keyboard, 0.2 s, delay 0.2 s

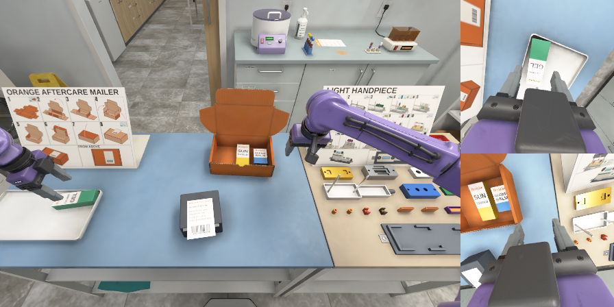R 220 477 428, 1 96 26, 100 0 -6, 60. L -524 532 330, 17 98 3, 16 0 -99, 61. Base. Head 0 49. Camera 630, 0 75 66, 100 0 0

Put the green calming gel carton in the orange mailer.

L> d2 f29
